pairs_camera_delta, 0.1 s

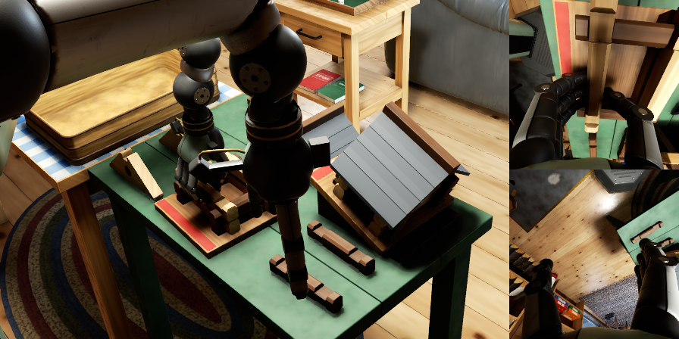R 36 84 789, 10 82 57, -16 -55 82, 126, tips 0 -75 145, 23 74 147, 0 74 147, -23 74 147. L -97 41 1365, 7 82 57, 81 -38 45, 21, tips 0 21 145, 23 -18 147, 0 -18 147, -23 -18 146. Base. Camera 1680, -10 -82 -57

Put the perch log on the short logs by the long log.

R: position x=+0 y=+0 z=+0 rotation rx=-0.1 ry=+0.0 rz=+0.0 | L: position x=+0 y=+1 z=+0 grip=-15 thumb thumb_x=+0 thumb_y=-7 thumb_z=-2 index index_x=+0 index_y=+4 index_z=-1 middle middle_x=+0 middle_y=+4 middle_z=-1 ring ring_x=+0 ring_y=+3 ring_z=-1 | base forward=+0 left=+0 turn_left=+0.0
